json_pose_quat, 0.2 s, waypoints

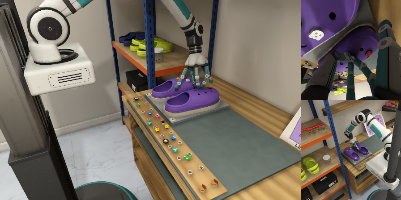R 643 -40 111, -8 -36 -93, -1 -93 37, 15, tips 0 -15 146, 100 -32 140, 9 13 147, -10 13 146, -101 -33 139. Base. Camera 84 -767 541, 34 80 -49, 91 -41 -5
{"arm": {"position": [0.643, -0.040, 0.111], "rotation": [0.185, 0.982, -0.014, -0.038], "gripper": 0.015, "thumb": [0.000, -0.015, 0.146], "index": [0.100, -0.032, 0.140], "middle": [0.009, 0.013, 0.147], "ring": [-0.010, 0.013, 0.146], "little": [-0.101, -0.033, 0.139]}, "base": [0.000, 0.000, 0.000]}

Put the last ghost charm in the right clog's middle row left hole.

{"arm": {"position": [0.643, -0.040, 0.109], "rotation": [0.186, 0.982, -0.013, -0.040], "gripper": 0.000, "thumb": [0.000, -0.011, 0.144], "index": [0.101, -0.032, 0.138], "middle": [0.006, 0.010, 0.145], "ring": [-0.007, 0.010, 0.144], "little": [-0.105, -0.034, 0.135]}}
